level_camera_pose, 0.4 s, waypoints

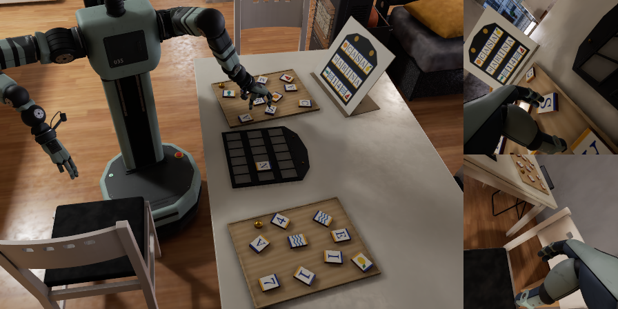R -537 1039 912, 0 100 0, 68 0 -73, 66, tips 13 0 105, 20 79 105, 5 79 105, -8 34 56. L 120 1115 1327, 1 100 1, -95 1 -30, 66, tips 13 0 105, 20 -78 106, 5 -79 105, -9 -34 55. Base. Camera 1170, 0 73 69, 100 0 0
R366760478500600500568500427066t500500500i500500500m500500500r500500500 L530779582501600501405501470066t500500500i500500500m500500500r500500500 B500500500

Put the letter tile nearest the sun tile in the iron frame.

R366760478500600500568500426067i500501500 L530781601500600501406501465066r500500499
